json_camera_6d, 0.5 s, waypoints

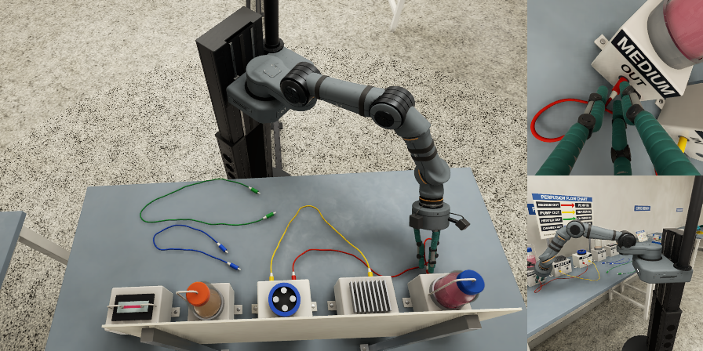R 507 276 1045, 9 96 26, -6 27 -96, 23. Base. Camera 1122, -5 -50 -86
{"arm": {"position": [0.507, 0.276, 1.045], "rotation": [0.994, -0.074, -0.079, -0.056, 0.269, -0.962], "gripper": 0.023}, "base": [0.000, 0.000, 0.000]}

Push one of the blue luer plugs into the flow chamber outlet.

{"arm": {"position": [0.466, 0.256, 1.027], "rotation": [0.988, -0.066, -0.137, -0.109, 0.326, -0.939], "gripper": 0.023}, "base": [0.000, 0.000, 0.000]}
